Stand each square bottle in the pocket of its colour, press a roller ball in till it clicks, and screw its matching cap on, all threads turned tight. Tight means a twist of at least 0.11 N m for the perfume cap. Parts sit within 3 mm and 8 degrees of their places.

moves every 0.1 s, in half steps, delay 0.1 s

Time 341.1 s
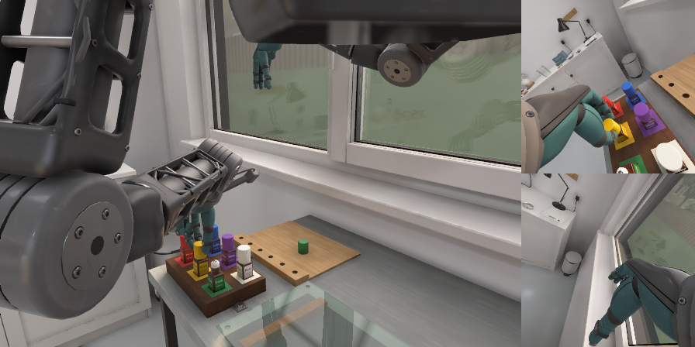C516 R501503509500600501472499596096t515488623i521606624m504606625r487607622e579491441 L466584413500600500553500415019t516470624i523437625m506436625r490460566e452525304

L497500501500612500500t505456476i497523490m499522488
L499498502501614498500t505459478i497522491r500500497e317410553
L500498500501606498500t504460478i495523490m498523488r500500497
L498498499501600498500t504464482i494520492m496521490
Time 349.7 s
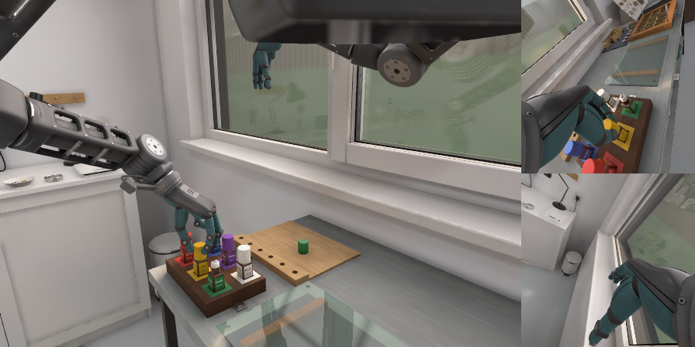C516 R500503509500600501472499596096t515488623i521606624m504606625r487607622e579491441 L465586412500600501402500519016t517469624i523439625m506437625r490457557e405497350

L502500501499624502500t499475490i499510496m499515493
L502500501499622502500t498481494i499507498m499513495e540500594
L502500501499622502500t497489497i500503499m500509497
L501500503499624502500t497491498i500502500m501508498
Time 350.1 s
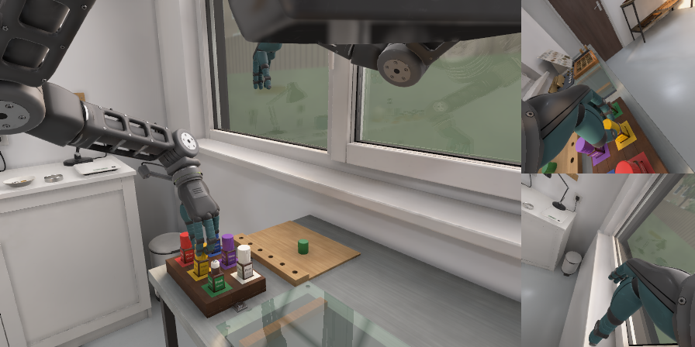C516 R501503509500600501472499596096t515488623i521606624m504606625r487607622e579491441 L465586412501600501461500592016t516469624i524439625m506436626r490457556e415499372

L502500501499610502500t496493498i500501500m500507498
L504500502499586502500t494494498m500506497e523490543
L501500503501554503500t495494498i499502499m500503498r500501501
L499500502501524503500t496495499r500501502
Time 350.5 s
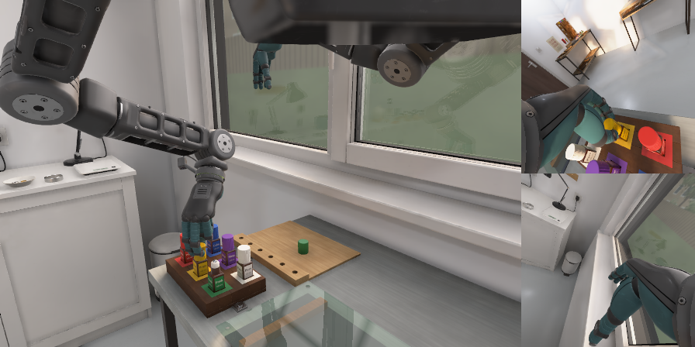C516 R501503509500600501472499596096t515488623i521606624m504606625r487607622e579491441 L465586412501600500529500596019t515471624i525436626m506439625r490457556e420498380

Lt500493498i499506498
Lt500488497i499508498m500504499
L499500502500500500500t501481494i498511497m500507497
L499500502500508500500t502475491i497514495m500510495r500500499
